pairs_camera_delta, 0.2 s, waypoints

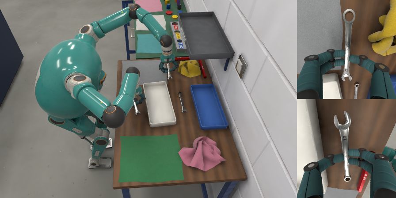R -79 32 1347, 0 68 74, -97 18 -16, 8, tips 0 -14 129, 12 11 131, -12 11 131. L 132 -181 1532, 12 66 74, 99 -9 -9, 8, tips 0 14 130, 12 -11 131, -12 -11 131. Base. Camera 1045, -1 -68 -74

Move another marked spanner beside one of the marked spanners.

R: position x=+0 y=+0 z=+0 grip=-8 thumb thumb_x=+0 thumb_y=+3 thumb_z=-2 index index_x=+0 index_y=-3 index_z=-2 middle middle_x=+0 middle_y=-2 middle_z=-2 | L: position x=-60 y=-12 z=+1 rotation rx=+0.2 ry=+0.5 rz=+0.3 grip=-8 thumb thumb_x=+0 thumb_y=-3 thumb_z=-2 index index_x=+0 index_y=+3 index_z=-2 middle middle_x=+0 middle_y=+3 middle_z=-2 | base forward=+0 left=+0 turn_left=+0.0
